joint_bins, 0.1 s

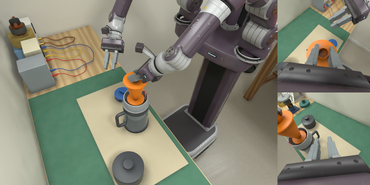R joints 13 30 24 98 99 42 36, 568 -158 1099, 58 54 -61, 67 -74 -1, 24. L joints -5 29 18 88 -114 -45 -115, 546 -2 1151, 23 -67 -70, -94 -33 0, 31. Torso joints 833. Camera 871 448 1678, -40 -53 -75, -79 61 0

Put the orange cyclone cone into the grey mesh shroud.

128 128 128 128 128 128 128 66 128 132 133 126 135 131 118 57 128
